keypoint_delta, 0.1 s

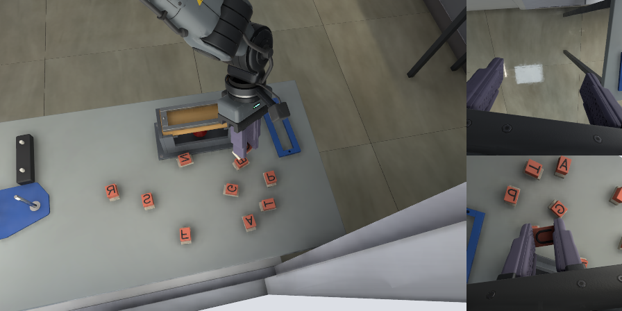R 55 583 269, 8 91 -40, -70 -23 -67, 25. L 508 406 323, -7 99 -16, -100 -6 4, 94. Base. Camera 1536, 5 92 39, 100 -5 0

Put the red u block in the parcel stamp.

R477492512475497489514507518 B500500500
